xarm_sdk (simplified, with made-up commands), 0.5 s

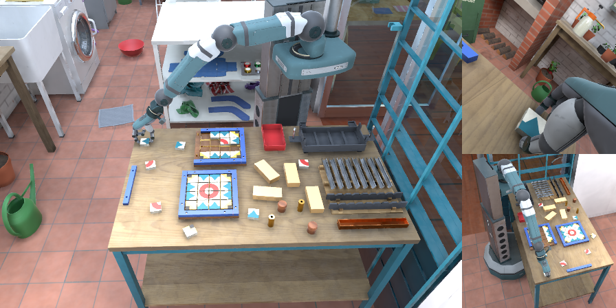R 2 -720 19, 8 -2 -100, -21 -98 0, 28, tips 15 17 124, 15 75 126, 6 44 74. Base. Camera 1234 -684 1067, -69 21 -70, 29 96 0
arm.set_servo_cartesian([1.7, -719.9, 19.2, -179.9, -4.4, -12.0])
arm.set_gripper_position(246)
arm.move_thumb(14.8, 16.8, 124.4)
arm.move_index(14.8, 75.5, 125.6)
arm.move_middle(6.1, 43.6, 74.3)
base.move(0.0, 0.0, 0.0)

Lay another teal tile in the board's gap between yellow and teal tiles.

arm.set_servo_cartesian([1.6, -720.7, 17.6, -180.1, -6.2, -14.5])
arm.set_gripper_position(76)
arm.move_thumb(15.3, 22.4, 124.0)
arm.move_index(14.8, 67.9, 125.6)
arm.move_middle(6.4, 43.8, 74.0)
